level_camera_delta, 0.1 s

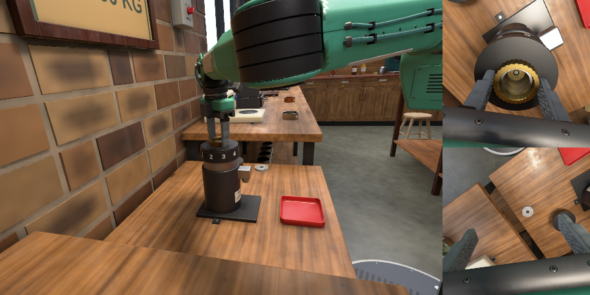R 295 -38 885, 0 100 0, -61 0 -79, 110. L -20 201 677, 0 100 -1, 56 0 -83, 58. Camera 429, -2 32 95, 100 6 0

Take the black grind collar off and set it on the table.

R500500500500500500500 L500497499501446500490
